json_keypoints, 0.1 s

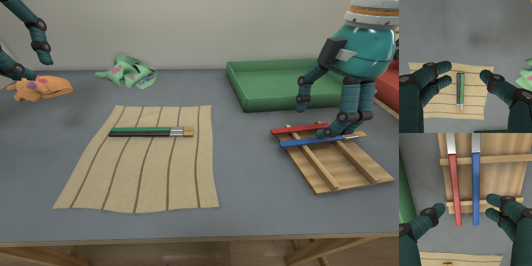R 427 -216 68, -3 -1 -100, -99 -16 3, 58, tips 0 -38 145, 12 37 146, -12 37 146. L 464 277 155, 1 -1 -100, 100 0 1, 39, tips 0 29 145, 12 -27 146, -12 -27 146. Base. Head 0 45. Camera 189 0 265, 71 0 -71, 0 -100 0
{"right": {"points": [431.2, -215.5, 188.4, 465.4, -209.8, 67.2, 388.9, -222.4, 69.8], "thumb": [0.0, -37.9, 145.3], "index": [11.5, 36.9, 146.4], "middle": [-11.5, 36.6, 146.3]}, "left": {"points": [462.9, 277.4, 274.8, 493.2, 276.6, 154.9, 433.8, 276.8, 154.6], "thumb": [0.0, 29.1, 145.4], "index": [11.5, -27.3, 146.3], "middle": [-11.5, -27.3, 146.3]}, "base": [0.0, 0.0, 0.000], "head": [-0.002, 0.785]}

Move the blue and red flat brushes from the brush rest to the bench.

{"right": {"points": [434.3, -236.0, 177.3, 468.6, -230.7, 56.0, 391.8, -243.2, 58.8], "thumb": [0.0, -37.8, 144.9], "index": [11.5, 37.3, 146.2], "middle": [-11.5, 37.0, 146.3]}, "left": {"points": [463.1, 277.5, 274.6, 493.5, 276.7, 154.7, 433.9, 276.9, 154.4], "thumb": [0.0, 29.4, 145.4], "index": [11.5, -27.7, 146.4], "middle": [-11.5, -27.7, 146.4]}, "base": [0.1, 0.0, 0.000], "head": [-0.005, 0.784]}
